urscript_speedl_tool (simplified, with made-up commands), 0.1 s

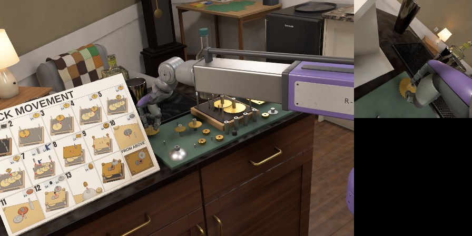R -154 548 1057, 0 100 0, -82 0 58, 8, tips 15 28 122, 15 67 123, 6 36 87, -9 31 78, -18 32 70. Base. Camera 599, -5 45 89, 99 12 0

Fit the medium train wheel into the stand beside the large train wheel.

speedl(in_tool([0.000, 0.000, 0.000, 0.00, 0.00, 0.00]), a=5)
rq_move(247)
set_thumb([-0.003, 0.033, 0.000])
set_index([0.000, -0.031, -0.005])
set_middle([0.000, 0.000, 0.000])
set_ring([0.000, 0.000, 0.000])
set_little([0.000, 0.000, 0.000])
set_base([0.000, 0.000, 0.00])
